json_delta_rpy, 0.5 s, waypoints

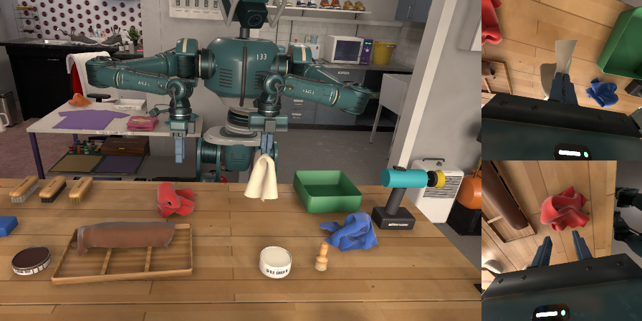R 408 -197 164, 18 0 -98, -98 0 -18, 40. L 444 64 205, 5 1 -100, -6 100 1, 3. Base. Camera 1352 -60 604, -90 5 -43, 3 100 6

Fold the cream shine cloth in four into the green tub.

{"right": {"position": {"x": 0.3, "y": 0.0, "z": -0.2}, "rotation": {"roll": 0.0, "pitch": -0.4, "yaw": -0.1}}, "left": {"position": {"x": -20.8, "y": 28.3, "z": 16.4}, "rotation": {"roll": 0.2, "pitch": 0.5, "yaw": 1.0}, "grip": 0.04}, "base": {"forward": 0.0, "left": -0.3, "turn_left": 0.0}}
